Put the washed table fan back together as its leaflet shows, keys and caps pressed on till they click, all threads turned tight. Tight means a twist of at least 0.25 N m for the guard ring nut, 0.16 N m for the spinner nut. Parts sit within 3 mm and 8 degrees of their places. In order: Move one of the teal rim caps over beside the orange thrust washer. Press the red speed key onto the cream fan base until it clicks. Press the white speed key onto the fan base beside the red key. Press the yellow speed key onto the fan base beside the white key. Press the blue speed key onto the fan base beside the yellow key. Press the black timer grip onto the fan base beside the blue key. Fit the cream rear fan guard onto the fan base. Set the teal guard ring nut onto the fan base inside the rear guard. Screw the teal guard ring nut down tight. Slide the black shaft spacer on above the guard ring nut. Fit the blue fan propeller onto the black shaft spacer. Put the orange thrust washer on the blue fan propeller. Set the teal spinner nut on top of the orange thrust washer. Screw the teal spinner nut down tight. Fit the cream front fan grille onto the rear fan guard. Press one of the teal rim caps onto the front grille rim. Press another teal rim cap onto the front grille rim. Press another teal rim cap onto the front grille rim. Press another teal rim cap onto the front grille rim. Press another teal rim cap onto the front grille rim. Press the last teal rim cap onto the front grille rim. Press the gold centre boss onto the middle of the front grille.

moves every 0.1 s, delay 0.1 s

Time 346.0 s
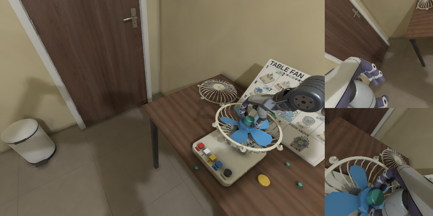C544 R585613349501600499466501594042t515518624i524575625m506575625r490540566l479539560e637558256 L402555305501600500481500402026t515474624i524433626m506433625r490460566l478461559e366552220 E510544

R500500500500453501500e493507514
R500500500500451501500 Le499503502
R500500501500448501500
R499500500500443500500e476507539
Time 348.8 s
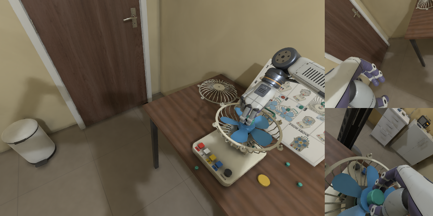C544 R585613349500600500412500452026t514525624i524565626m506566625r490541558l479541553e614562287 L402555305501600500481500402026t515474624i524433626m506433625r490460566l478461559e366552220 E510544

R501501501501564500500
R501501501501564500500e538496449
R501501501501560500500r499502499
R501501500501555501500
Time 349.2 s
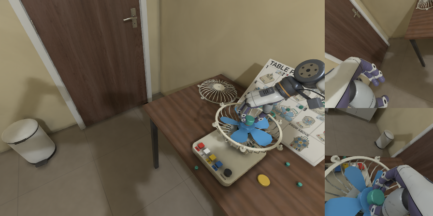C544 R585613349501600499408501540026t514525624i524565625m506566625r490542556l478541551e632561265 L402555305501600500481500402026t515474624i524433626m506433625r490460566l478461559e366552221 E510544

R501501500501551501500
R501501500501548501500e511487479
R501501500501546500500
R501501500500544500500
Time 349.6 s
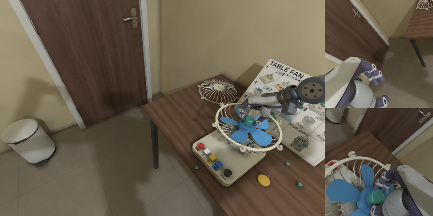C544 R585613349500600500443500582026t514525624i524565625m506566625r490543556l478542551e636558258 L402555305501600500481500402026t515474624i524433626m506433625r490460566l478461559e366552220 E510544

R500501500500545500500e499506501 Le500500501
R501501500500547500500
R501501500500553500500
R501501500500558500500
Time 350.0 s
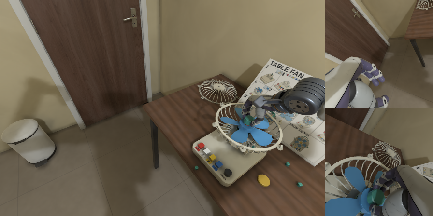C544 R585613349500600500498500600026t514525624i524565625m506566625r490543556l478542551e636558257 L402555305501600500481500402026t515474624i524433626m506433625r490460566l478461559e366552220 E510544

R500501500500562500500
R500501500500563499500t502514496i499493498m499492497e471504545
R500500500500546499500t501506499i500497499m500497499 Le500500498
R500500500500523499500t500499500i500501500m500501500
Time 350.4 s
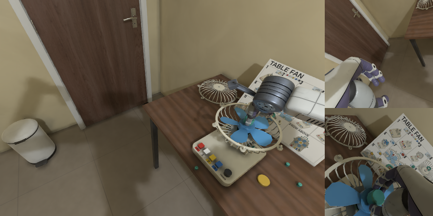C544 R585614349500600500569500572026t514525624i524565625m506566625r490543556l478542551e629561270 L402555305501600500481500402026t515474624i524433626m506433625r490460566l478461559e366553220 E510544

Rt500497500i500503500m500503500
Rt500496500i500505500m500505500
Rt501493500i500509500m500509500r500498504l500500502
Rt501496500m500507500r500499504l500499503
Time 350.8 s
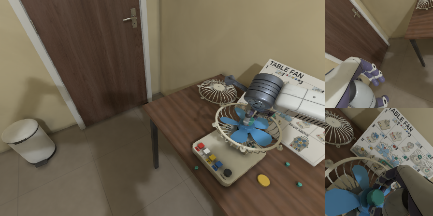C544 R585613349500600500577500564034t514521624i524569625m506570625r490543556l478542551e626561274 L402555305501600500481500402026t515474624i524433626m506433625r490460566l478461559e366552220 E510544

Ri499504500m500504500r500498507l501497504
R500500500500498500500r500500504l501498505
R500500500500482500500r500500503l500500503e510497487
R501500500499460500500r500500502l500500503
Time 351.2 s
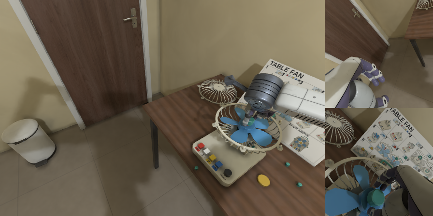C544 R585613349500600500573500569043t515518624i523575625m506576625r490541563l478539557e627561273 L402555305501600500481500402026t515474624i524433626m506433625r490460566l478461559e366552220 E510544

R501499499499443500500r500500502e527494459
R501497499500437501500
R500497499501440501500r500500502l501500501e519492465
R500499500501447501500r500499501
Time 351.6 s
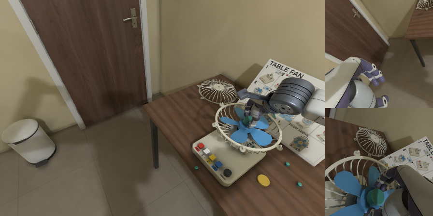C544 R585613349501600499516501599043t515518624i523575625m506576625r490541565l478539559e633559263 L402555305501600500481500402026t515474624i524433626m506433625r490460566l478461559e366552220 E510544

R500499501501451501500r500499501
R501499501501454501500
R501499501501454501500
R501500501500454501500e495504511
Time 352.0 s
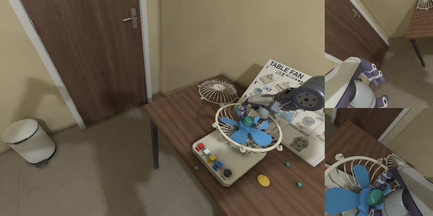C544 R585613348501600500455501589043t515518624i523575625m506576625r490540566l479539559e637558256 L402555305501600500481500402026t515474624i524433626m506433625r490460566l478461559e366552220 E510544

R500500501500453501500
R500499501500452501500e487506525
R499500500500447500500
R499500500500442500500
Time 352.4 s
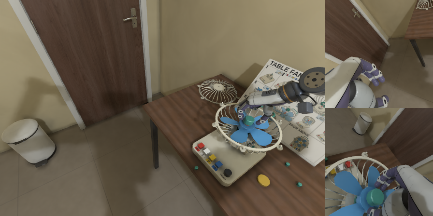C544 R585613349500600500412500547043t515518624i523575625m506576625r490540566l479539559e634560262 L402555305501600500481500402026t515474624i524433626m506433625r490460566l478461559e366552220 E510544

R499501500500438500500e466505547
R499502501500437500500
R500502501500436500500
R500501500499437499500t500502500i500499500m500498500e451494547
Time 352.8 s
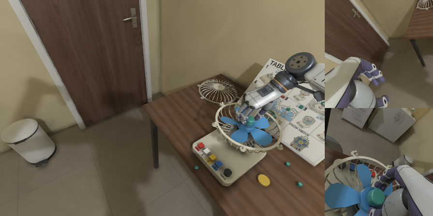C544 R585613349499600501408500461043t515518624i523575625m506576625r490540566l479539559e618562282 L402555305501600500481500402026t515474624i524433626m506433625r490460566l478461559e366552221 E510544

R500500500499453499500t500505500i500496500m500495500
R500499500499475499500
Rt500504500i500496500m500495500
Rt500504500i500496500m500495500
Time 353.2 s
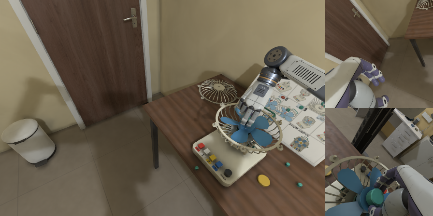C544 R585613349499600500432499426034t515522624i523571625m506571625r490540566l479539559e609561291 L402555305501600500481500402026t515474624i524433626m506433625r490460566l478461559e366552220 E510544

Rm500495500
R500500500500500499500t500504500i500496500m500495500
Rt500499500i500497500m501500500
Rt500501500i500501501m500499500
